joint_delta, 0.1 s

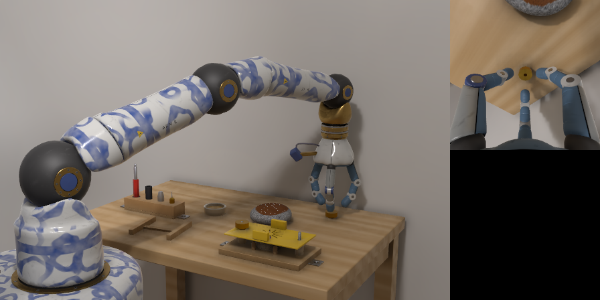R joints 22 64 -1 38 1 78 -37, 659 -237 38, 1 1 -100, 97 25 1, 44, tips 0 -30 146, 26 15 146, -26 15 146. Torso joints 481. Base. Camera -644 -755 454, 83 51 -21, 52 -85 -1

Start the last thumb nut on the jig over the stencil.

R497512499496497495498495t500503500i496497499m504498499 B500500500
